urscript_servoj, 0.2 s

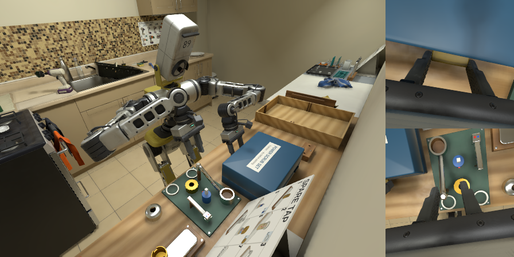R joints 98 47 -69 117 -91 102 -120, 426 -169 198, 34 5 -94, 14 -99 0, 35. L joints 87 29 -85 115 68 -95 89, 432 71 60, 35 3 -94, 9 -100 0, 61. Torso joints 353. Base. Camera 810 -479 622, -66 52 -55, 65 76 -6
servoj([1.7155, 0.8282, -1.2049, 2.0339, -1.5804, 1.7792, -2.0926]) # right
rq_move(173) # right
servoj([1.5113, 0.5094, -1.4759, 2.0136, 1.1911, -1.6536, 1.5586]) # left
rq_move(114) # left
set_torso([0.353])
set_base([0.000, 0.000, 0.0000])

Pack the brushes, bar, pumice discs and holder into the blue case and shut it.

servoj([1.5107, 0.5077, -1.4745, 2.0080, 1.1990, -1.6552, 1.5543]) # left
rq_move(65) # left
set_base([0.000, 0.000, 0.0001])
